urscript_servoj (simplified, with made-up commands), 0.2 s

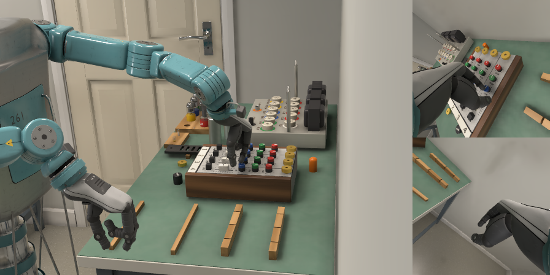R joints 79 75 -81 121 52 -61 55, 482 -332 134, 0 0 -100, 100 -1 0, 12, tips 15 28 124, 15 66 125, 6 44 75. L joints 86 5 -83 50 52 -98 112, 621 120 104, -5 -15 -99, -37 -91 16, 10, tips 15 -28 124, 16 -62 124, 6 -43 74. Torso joints 305. Base. Camera 855 -1104 643, -23 91 -36, 97 22 -6
right: servoj([1.3825, 1.3162, -1.4139, 2.1132, 0.9068, -1.0627, 0.9615])
right: rq_move(223)
right: set_thumb([0.015, 0.028, 0.124])
right: set_index([0.015, 0.066, 0.125])
right: set_middle([0.006, 0.044, 0.075])
left: servoj([1.5074, 0.0797, -1.4514, 0.8747, 0.9041, -1.7105, 1.9516])
left: rq_move(229)
left: set_thumb([0.015, -0.028, 0.124])
left: set_index([0.016, -0.062, 0.124])
left: set_middle([0.006, -0.043, 0.074])
set_torso([0.305])
set_base([0.000, 0.000, 0.0000])

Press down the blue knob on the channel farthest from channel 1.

right: servoj([1.3846, 1.3099, -1.4131, 2.1022, 0.9129, -1.0628, 0.9545])
left: servoj([1.4794, 0.0592, -1.4570, 0.8270, 0.9036, -1.6711, 1.9339])
left: rq_move(221)
left: set_thumb([0.015, -0.027, 0.124])
left: set_index([0.015, -0.068, 0.125])
set_torso([0.304])
set_base([0.000, 0.000, -0.0004])
